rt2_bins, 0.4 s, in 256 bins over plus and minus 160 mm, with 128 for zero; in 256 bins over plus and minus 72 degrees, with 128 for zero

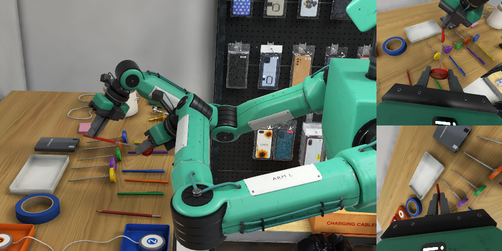R 803 -181 128, 51 12 -85, -52 -74 -42, 7. L 626 -66 147, 64 -35 -68, -54 -84 -8, 43. Camera 415 1143 750, 7 -91 -40, -100 -9 2

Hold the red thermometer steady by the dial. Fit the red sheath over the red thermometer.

0 128 128 128 128 128 128 254 144 119 126 128 128 128 178
